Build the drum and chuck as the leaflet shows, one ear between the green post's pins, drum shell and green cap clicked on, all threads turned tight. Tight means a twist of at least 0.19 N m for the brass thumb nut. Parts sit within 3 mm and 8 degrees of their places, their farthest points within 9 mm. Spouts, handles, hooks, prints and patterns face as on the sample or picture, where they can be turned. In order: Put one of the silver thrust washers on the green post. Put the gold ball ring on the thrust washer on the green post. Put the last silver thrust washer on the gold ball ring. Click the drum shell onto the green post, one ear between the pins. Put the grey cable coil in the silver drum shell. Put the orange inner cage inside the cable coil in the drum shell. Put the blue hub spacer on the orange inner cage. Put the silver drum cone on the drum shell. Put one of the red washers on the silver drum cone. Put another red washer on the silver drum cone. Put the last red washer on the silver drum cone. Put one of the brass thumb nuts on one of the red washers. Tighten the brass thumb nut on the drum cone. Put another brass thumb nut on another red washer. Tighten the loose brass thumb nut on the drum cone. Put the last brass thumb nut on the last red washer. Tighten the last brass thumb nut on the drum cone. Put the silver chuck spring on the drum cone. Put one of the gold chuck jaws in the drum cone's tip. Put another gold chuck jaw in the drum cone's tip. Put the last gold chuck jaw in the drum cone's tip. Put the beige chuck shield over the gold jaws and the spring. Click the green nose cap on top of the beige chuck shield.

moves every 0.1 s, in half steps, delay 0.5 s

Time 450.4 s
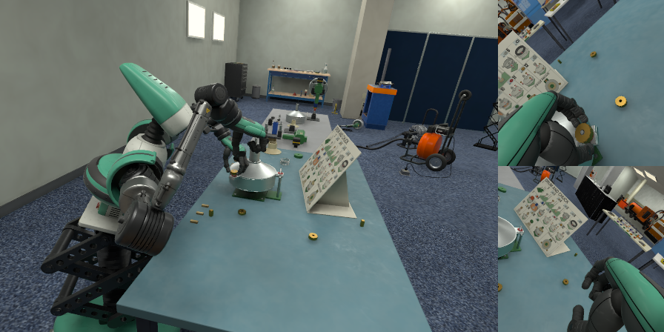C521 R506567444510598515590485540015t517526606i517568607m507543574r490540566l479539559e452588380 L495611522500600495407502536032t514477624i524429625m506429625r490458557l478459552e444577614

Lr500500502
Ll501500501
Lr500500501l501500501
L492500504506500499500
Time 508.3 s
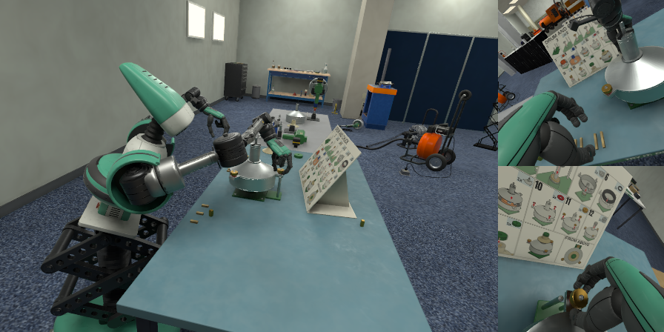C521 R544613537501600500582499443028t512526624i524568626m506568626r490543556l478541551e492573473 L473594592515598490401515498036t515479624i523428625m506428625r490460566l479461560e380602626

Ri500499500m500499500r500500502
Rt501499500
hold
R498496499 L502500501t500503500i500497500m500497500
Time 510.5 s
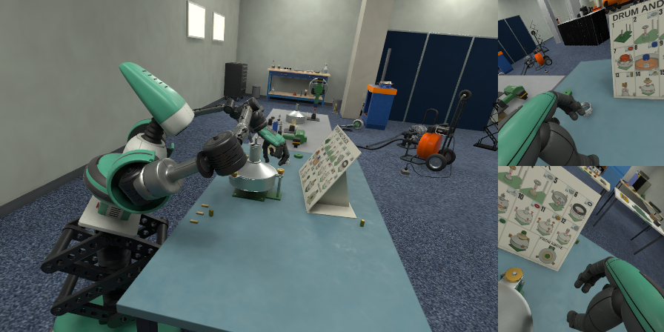C521 R532593509504600505595498470036t515521625i523572626m506572625r490540566l479539560e489562429 L523604619533593482417519448064t515493625i523414625m506414625r490460566l479461560e407591629

R462460402501464496500 L581550547482470498500
R462460402502466494500 L568564538485474497500
R461460404502468494500 L543570526489480498500
R460462408502470494500 L520568513494488498500e524518485
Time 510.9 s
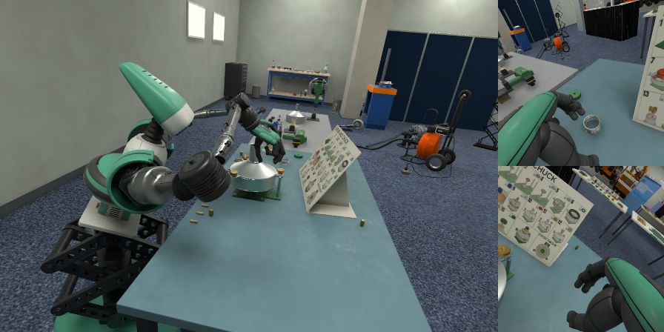C521 R523584486506599509600494499036t515521625i523572626m506572625r490540566l479539560e478569404 L546609632541588478434512426064t515493625i523414625m506413625r490460566l479461560e425587626

R465466419501478496500 L506552506
R472472433499488497500 L500532500
R481482453 L498516499
R488488471 L499506502
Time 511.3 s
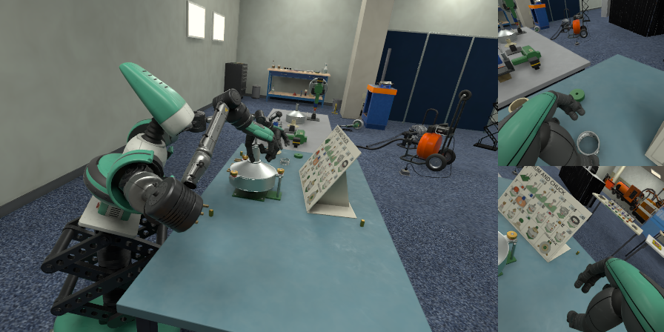C521 R514576466508599513596489525036t515521625i523572626m506572625r490540566l479539560e464579387 L563619641547585475451502413064t515493625i523414625m506413625r490460566l479461560e444589617

R494494487
R498498496
hold
hold
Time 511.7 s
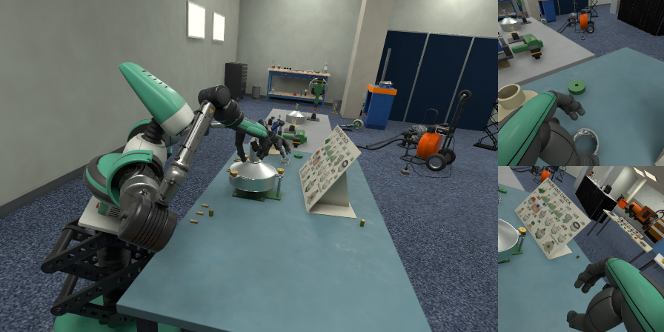C521 R508569450510598515591485540036t515521625i523572626m506572625r490540566l479539560e453587381 L566630643548584475455499411064t515493625i523414625m506413625r490460566l479461560e447592615

L500508500
L500518500
L500530500
L502536501
L499530502
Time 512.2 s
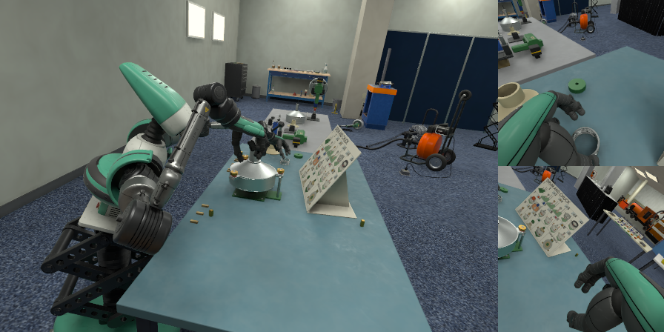C521 R505567445509598515590485541036t515521625i523572626m506572625r490540566l479539560e451587380 L566631643549584475455500411064t515493625i523414625m506413625r490460566l479461560e447593615

L500520500t500497500i500502500m500503500
L500508500t500495500i500505500m500505500
Lt500495500
L498500499t500496500i500505500m500505500
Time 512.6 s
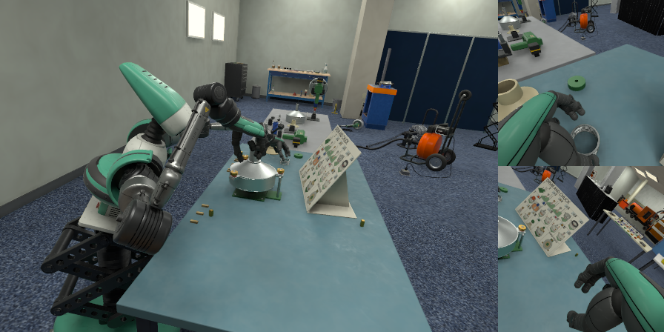C521 R505567445509598515590485541036t515521625i523572626m506572625r490540566l479539560e452587380 L566634643549584475455500411064t515493625i523414625m506413625r490460566l479461560e447594615

Lt500496500i500505500m500505500
L499500502t500496500i500505500m500505500
Lt500496500i500505500m500505500
Lt500501500i500505500m500499500
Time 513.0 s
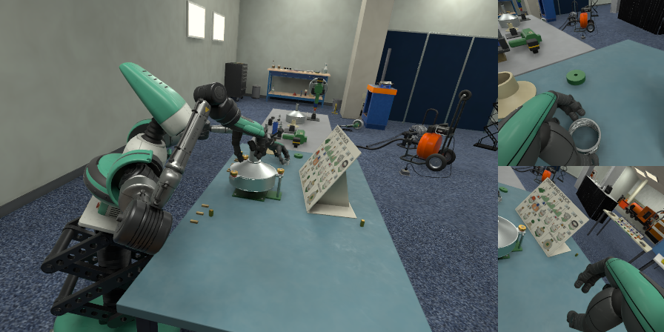C521 R505567445509598515590485541036t515521625i523572626m506572625r490540566l479539560e452587380 L566640643549584475455500411060t515490625i523416625m506416625r490460566l479461560e447596615

Lt500496500i500501500m500501500r500500499
Lt500491499i500502499m500503499r500500498l500500498
Lt501486498i500504499m500505499r500500497
L500498500t501488498r500500497l501500497
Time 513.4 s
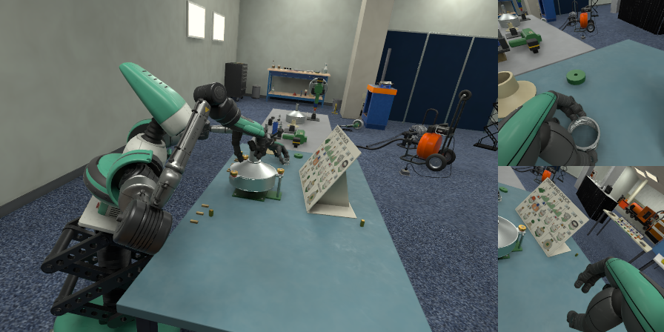C521 R505567445509598515590485541036t515521625i523572626m506572625r490540566l479539560e452587380 L566640643549584475455500411051t515487625i523421626m506421625r490460566l479461560e447596615

L500482500t501488499i499507500m500507499r500500497
L498462499r500500497l501499497
L498434499500504500500i499507499r500500497
L498410496500510500500r500500497l500500498
L494396487500518500500t501488498r500499497l500500498e496462499
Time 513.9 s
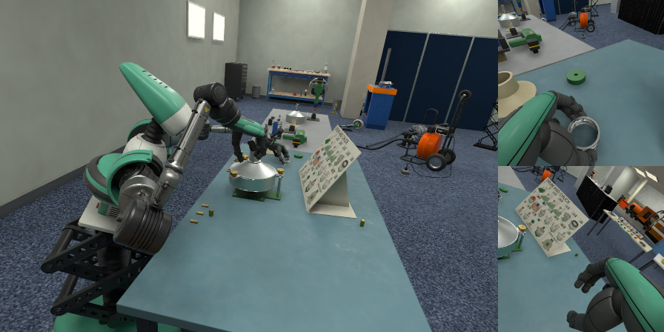C521 R505567445509598515590485541036t515521625i523572626m506572625r490540566l479539560e452587380 L566640643549584475455500411048t515485624i524423625m506422625r490460564l479461558e447596615

L490394476500526500500e490462501
L481402461500532500500r500499498l500499498e481468507
L472412445500536500500
L465428431500536500500
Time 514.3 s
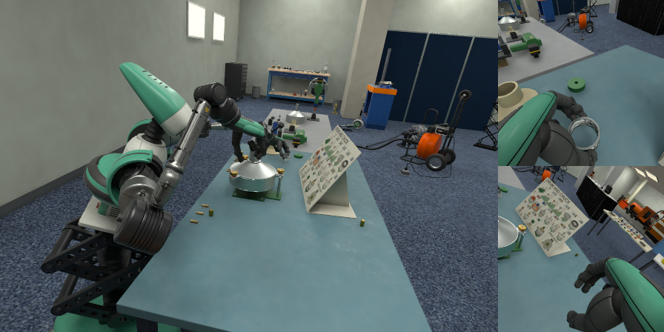C521 R505567445509598515590485541036t515521625i523572626m506572625r490540566l479539560e452587380 L566630643548584474453500412048t515486625i524424626m506423625r490460560l479460555e447594615

L460440420498534499500r500499499l500499499
L455452412498534499500
L455460409500536500500
L453462408500536500500r499499499
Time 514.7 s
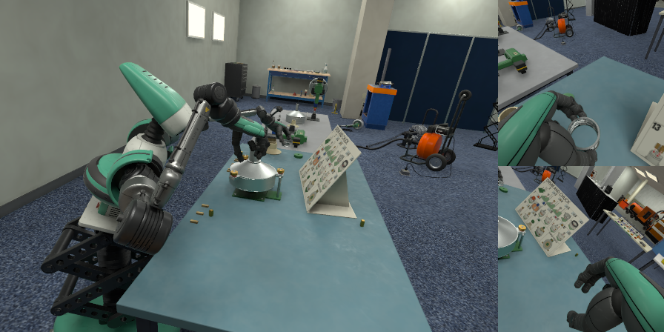C521 R505567445509598515590485541036t515521625i523572626m506572625r490540566l479539560e452587380 L563609636542584465437500423047t515486624i524424625m506423625r490459558l479460552e445586616

L454464407499536502500e477492509
L454464407499536502500e485490504
L454464407499534502500e488490504
L454464407497534501500
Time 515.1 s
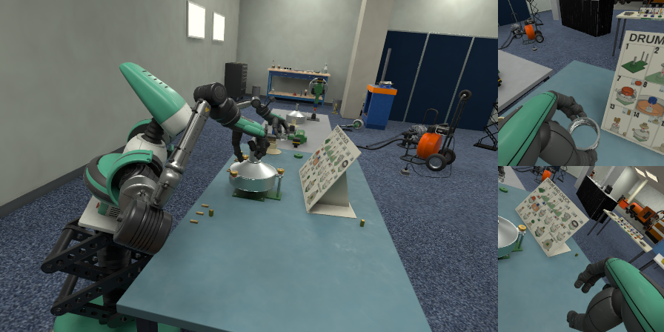C521 R505567445509598515590485541036t515521625i523572626m506572625r490540566l479539560e452587380 L553597618532584456419500441047t515486624i524424625m506423625r490458557l478459551e437584620

L456464408497536501500
L457464406499536502500
L455464405499534502500
L455464405500534500500
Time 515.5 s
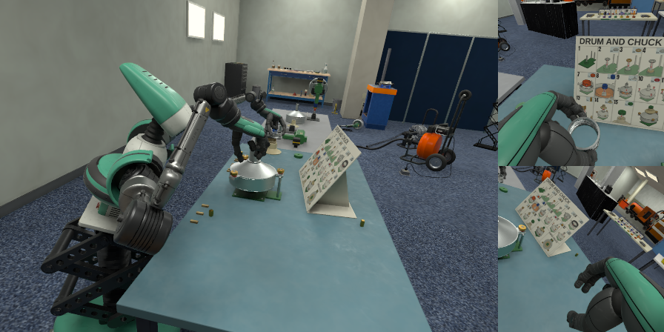C521 R505567445509598515590485541036t515521625i523572626m506572625r490540566l479539560e452587380 L543589598520584450407500464047t515486624i524424625m506423625r489458556l478458551e432583622

L457464406500534500500e516482487
L457466406499532502500
L456468411499528502500
L460478420498520499500
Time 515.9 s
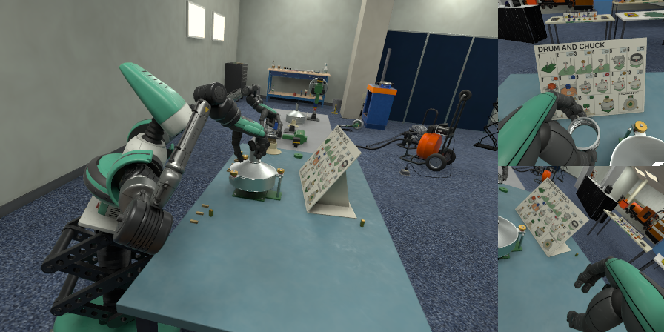C521 R505567445509598515590485541036t515521625i523572626m506572625r490540566l479539560e452587380 L533581578506584446401500489047t515486624i524424625m506423625r489458556l478458551e432581622

L467488434498510499500
L477502458
L489514481
L496512495
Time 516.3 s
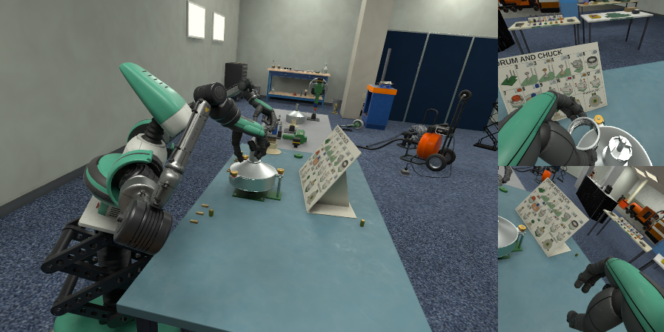C521 R505567445509598515590485541036t515521625i523572626m506572625r490540566l479539560e452587380 L523574557493584446401500513047t515486624i524424625m506423625r489458556l478458551e435578619

hold
L500500500
hold
hold
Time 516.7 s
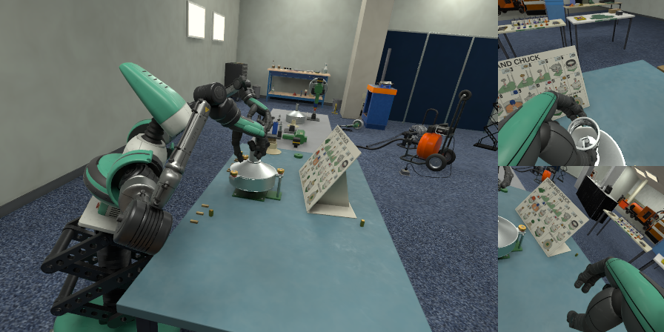C521 R505567445509598515590485541036t515521625i523572626m506572625r490540566l479539560e452587380 L516572545489584447402500520047t515486624i524424625m506423625r489458556l478458551e437577618

L499508497503500499500
L499516494e493498503
L499524494504500498500
L498526499504500498500
L500530500503500499500
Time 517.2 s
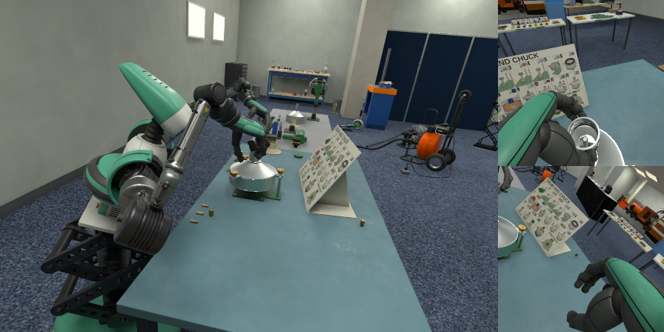C521 R505567445509598515590485541036t515521625i523572626m506572625r490540566l479539560e452587380 L516574545489584446402500520047t515486624i524424625m506423625r489458556l478458551e437577618

L500528500
L500524500
L498520499
L499512502
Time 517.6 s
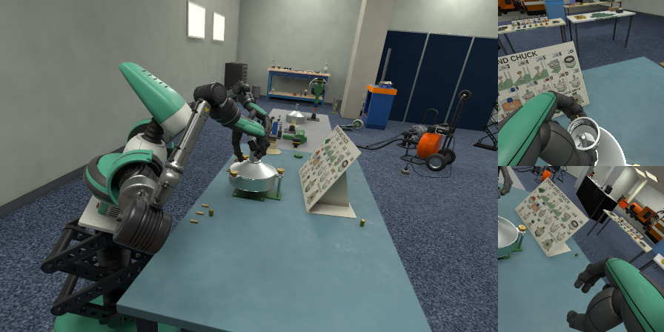C521 R505567445509598515590485541036t515521625i523572626m506572625r490540566l479539560e452587380 L516577544490585448402501520047t515486624i524424625m506423625r489458556l478458551e436577619

hold
L500498500
hold
hold
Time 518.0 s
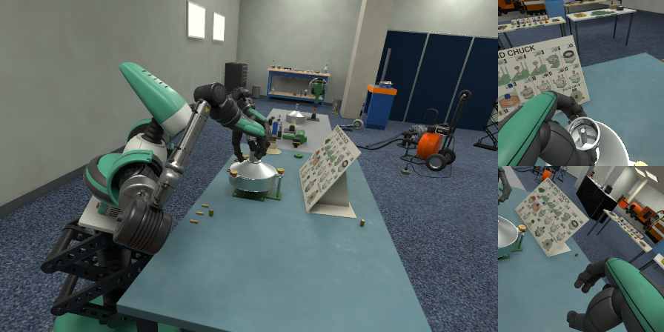C521 R505567445509598515590485541036t515521625i523572626m506572625r490540566l479539560e451587380 L516583544490586449402501520047t515486624i524424625m506423625r489458556l478458551e435580620

hold
L498512499
L498526499
L500538500
L499544502
L497548501
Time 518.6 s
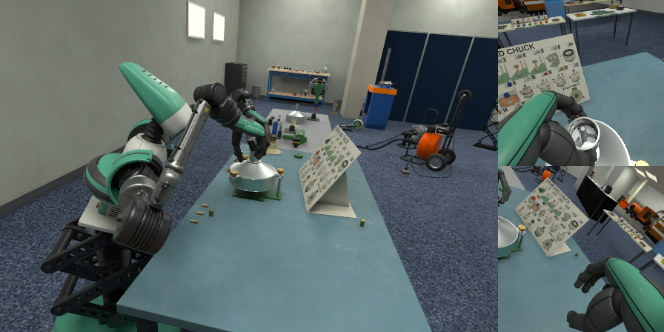C521 R505567445509598515590485541036t515521625i523572626m506572625r490540566l479539560e451587380 L516585544490586449402501520047t515486624i524424625m506423625r489458556l478458551e435581620

L498548499t501491500i500504500m500505499e487512508
L500538500t500497500i500502500m500502500
L500522500t500501500i500499500m500499500
L498512499t500501500
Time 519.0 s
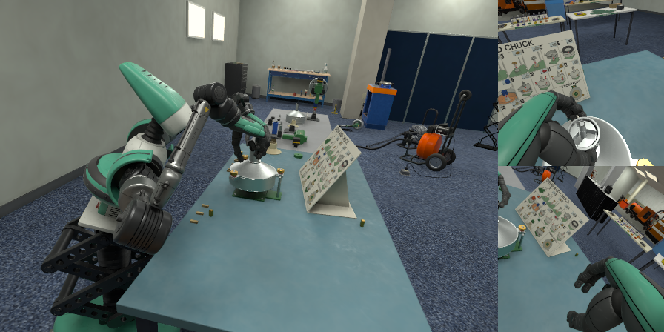C521 R505567445509598515590485541036t515521625i523572626m506572625r490540566l479539560e451587380 L516590544490586449402501520047t515486624i524424625m506423625r489458556l478458551e434583621

Lt500502500i500498500m500498500
Lt500502500i500498500m500498500
Lt500505500i500494500m500494500r500501501l500501501
Lt500503500m500495500r501503503l500501504
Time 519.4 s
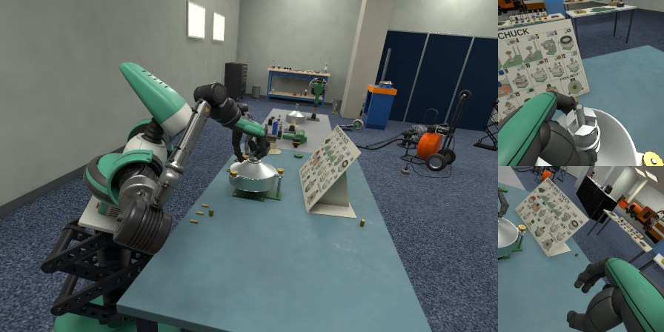C521 R505567445509598515590485541036t515521625i523572626m506572625r490540566l479539560e452587380 L516599544490586449402501520048t515486625i524423626m506422625r489458556l478458551e432586623

Lr500501506l500501503
Lr500501505l501501505
Lr500500503l501501504
Lr500500502l501501504
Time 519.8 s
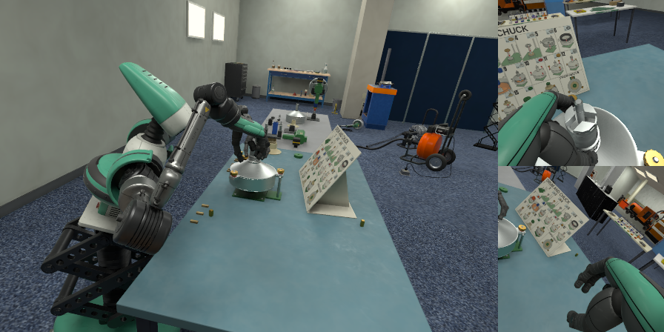C521 R505567445509598515590485541036t515521625i523572626m506572625r490540566l479539560e452587380 L516601544490586449402501520052t515488624i524422625m506421626r489458556l478458551e431586623

Lr500500502
Lr500500502
Lr500500502l500500501
L500496500r500500502
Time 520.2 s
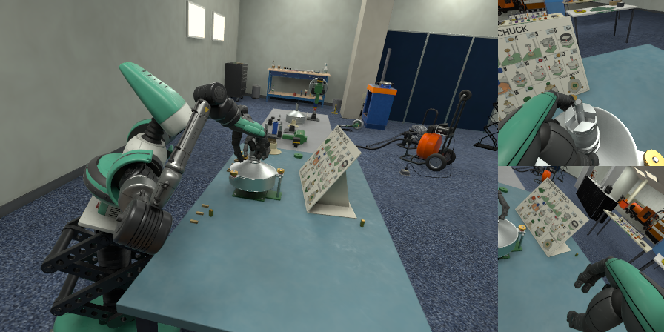C521 R505567445509598515590485541036t515521625i523572626m506572625r490540566l479539560e452587380 L516601544490586449402501520060t515491624i524416625m506415625r490460561l478460555e431586623

L500476500
L500452500
L499432502
L499418502
L500406500e518460481
L500406500e517456478
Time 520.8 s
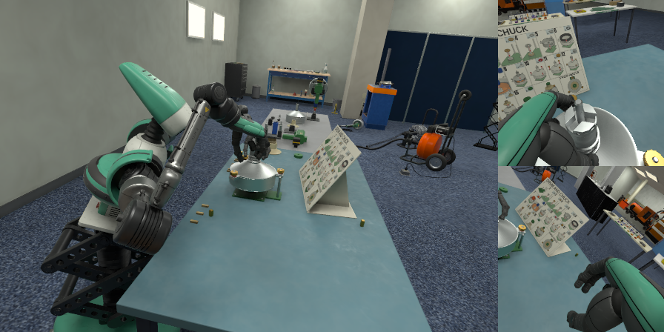C521 R505567445509598515590485541036t515521625i523572626m506572625r490540566l479539560e452587380 L516601544490586449402501520061t515491624i524416625m506415625r490460565l478461559e432586623

L498438499
hold
hold
hold
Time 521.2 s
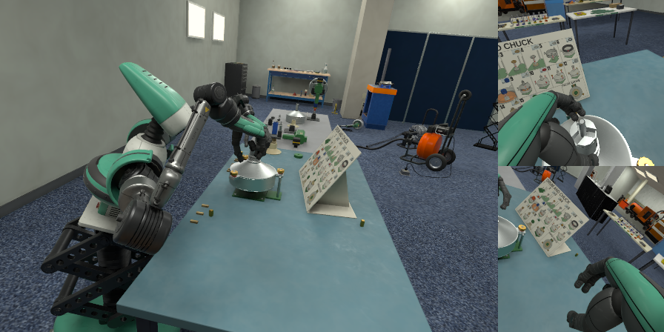C521 R505567445509598515590485541036t515521625i523572626m506572625r490540566l479539560e452587380 L516587544490586449402501520061t515491624i524416625m506415625r490460566l478461560e434582621

hold
hold
Li500498500m500501500
Lt500505501i498493501m499512496
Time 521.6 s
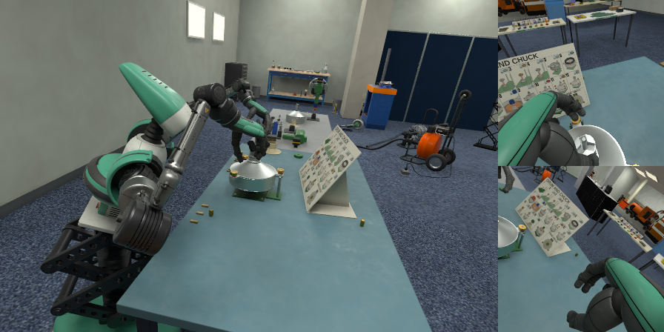C521 R505567445509598515590485541036t515521625i523572626m506572625r490540566l479539560e452587380 L516574544490586449402500520061t515491624i524416625m506415625r490460566l478461560e437576618

L500498500t500512500i495486500m499530481
Lt500517499i494484499m499535463
Lt500516498i493486498m500527460
Li497492498m501512472
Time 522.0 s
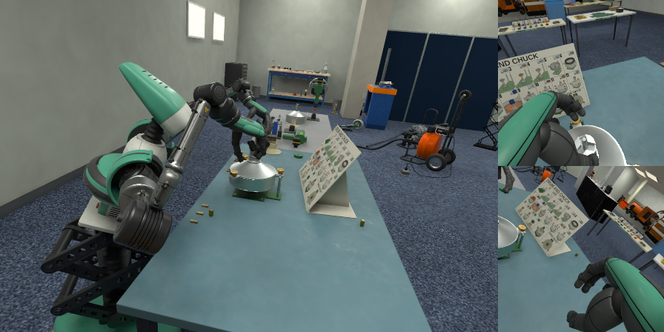C521 R505567445509598515590485541036t515521625i523572626m506572625r490540566l479539560e452587380 L516574544490586449402501520061t515491624i524416625m506415625r490460566l478461560e437576618

Li497497499m501504489
Li499499500m501501493
Lm500500495
L499502509t500495501i500506501
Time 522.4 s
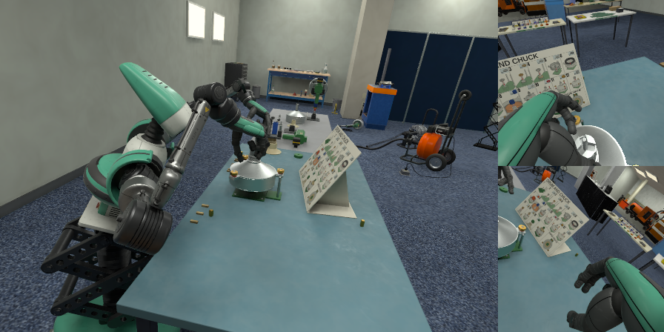C521 R505567445509598515590485541036t515521625i523572626m506572625r490540566l479539560e452587380 L516574544490586449402501520066t515505624i519400625m505450597r490460566l478461560e437576618

L496506524t500489501i500511501
L492510548502498501500t500486501i500512500
R499498502 L488516572503494502500t500487500i500508499
L488522590508490503500t500488500i500508499
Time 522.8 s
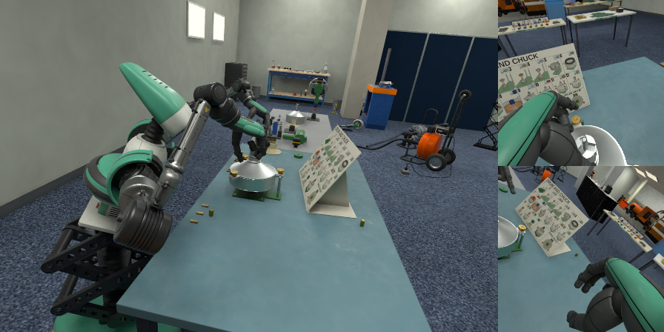C521 R505567445509598515590485541036t515521625i523572626m506572625r490540566l479539560e452587380 L516574544490586449402501520071t515512623i515395624m506457577r490460566l478461560e437576618

L485524601511488505500t500487500i500511500
L484524603513486506500t500486500i500513500e454510518
L484524603514484504500t500488500i500513500e456508516
L486524604514484504500t500491500i500512500e459512514
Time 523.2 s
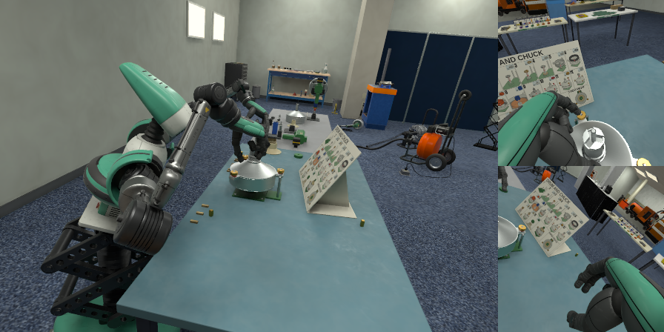C521 R505567445509598515590485541036t515521625i523572626m506572625r490540566l479539560e452587380 L516576549490586450402500519055t515502624i515407626m506456574r490460566l478461560e434578620

L486524604514484504500t500492500i500510500e466512511
L484524603514484504500t500493500i500504500e467512509
L485524601515484503500t500497500i500503500e470514509
L487524602515484503500i499500500e472510505
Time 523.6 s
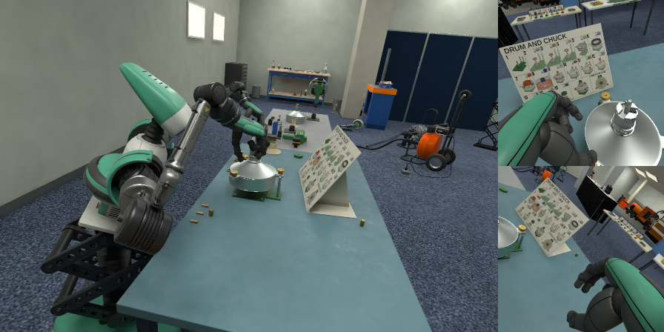C521 R505567445509598515590485541036t515521625i523572626m506572625r490540566l479539560e452587380 L513581570492589455401496510033t515486624i515420625m506456574r490460566l478461560e425582624

L486524604517484504500t501495499i501508499m500500499r500500499l501500499
L484524603515484503500t500499500i500502500m501500500r500500501l501500500
L485524601516484501500t501494499i501506499m500500499r500499500
L485524601516484501500t500501500i499498500m500500501r500500501
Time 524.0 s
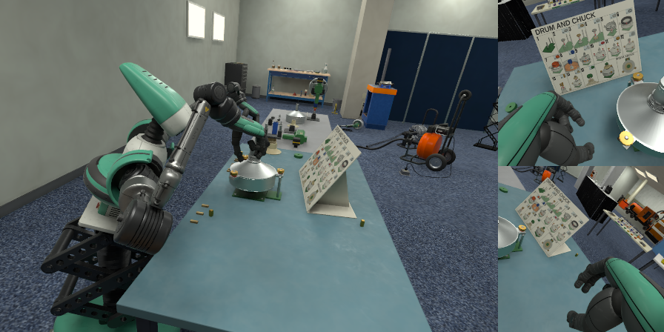C521 R505567445509598515590485541036t515521625i523572626m506572625r490540566l479539560e452587380 L510587596494593464400493496016t515475624i515432625m506457574r490460566l478461560e417584627

L487524602516484501500
L487528602516484501500
L486532599516486501500
L485542594517486499500
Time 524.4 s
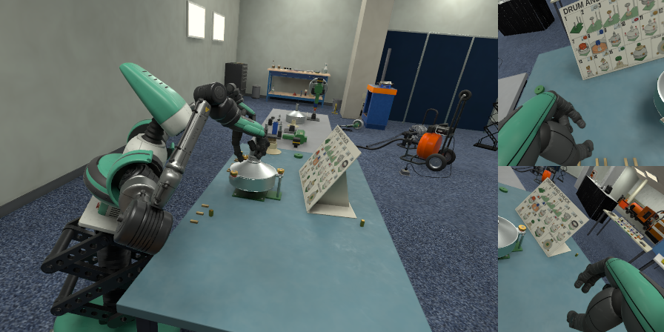C521 R505567445509598515590485541036t515521625i523572626m506572625r490540566l479539560e452587380 L507593619496596473402492483011t515472624i516436625m507457574r490460566l479461559e411587628

L487554588517484499500
L490572573516486498500
L492586552514488497500
L494590530511490498500
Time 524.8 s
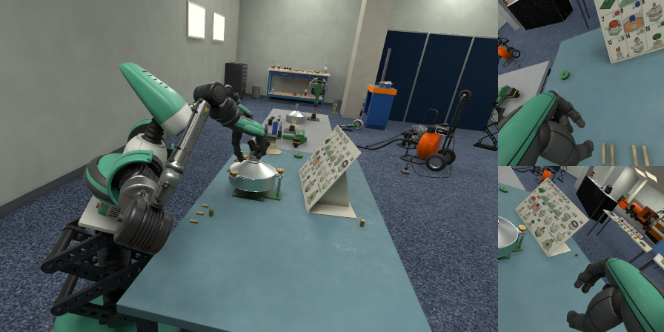C521 R505567445509598515590485541036t515521625i523572626m506572625r490540566l479539560e452587380 L504598639498598483404493472012t515473624i515434625m506457574r490460566l479461560e408589629

L498582511507494500500
L499564502
L498544499
L498524499
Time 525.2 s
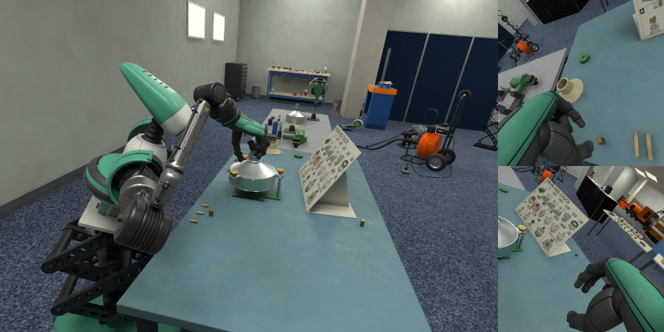C521 R505567445509598515590485541036t515521625i523572626m506572625r490540566l479539560e452587380 L502612659499600495408498461012t515473624i515434625m506457575r490460566l479461560e404592629

L499508497
hold
hold
hold
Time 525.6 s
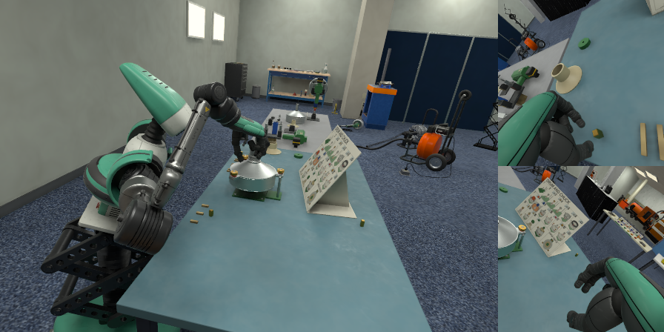C521 R505567445509598515590485541036t515521625i523572626m506572625r490540566l479539560e452587380 L501629662500600500410499457012t515473624i515434625m506457575r490460566l479461560e399596629

L505504503500506500500
L509510504501512498500
L512522503501518498500
L512530503500518500500
L507530500500512500500
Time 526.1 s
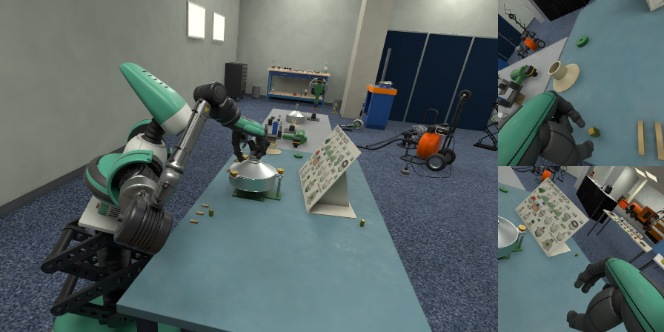C521 R505567445509598515590485541036t515521625i523572626m506572625r490540566l479539560e452587380 L501631662500600500410500457012t515473624i515434625m506457575r490460566l479461560e398596629

L503524499t500498500i500501500
L500512500t500496500i500503500
hold
Lt500497500i500504500
